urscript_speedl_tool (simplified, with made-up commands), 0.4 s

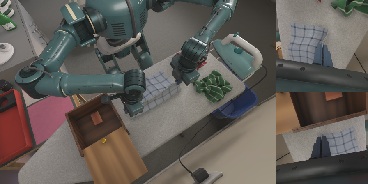R -79 576 204, -23 97 -5, -49 -7 87, 2. L 143 572 331, -3 100 7, 50 7 -86, 2. Base. Camera 813, -5 90 44, 100 6 0

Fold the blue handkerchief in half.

right: speedl(in_tool([0.000, 0.033, -0.006, 0.00, 0.00, 0.00]), a=5)
right: rq_move(243)
left: speedl(in_tool([0.003, -0.033, -0.006, 0.00, 0.00, 0.00]), a=5)
left: rq_move(255)
set_base([0.000, 0.000, 0.000])
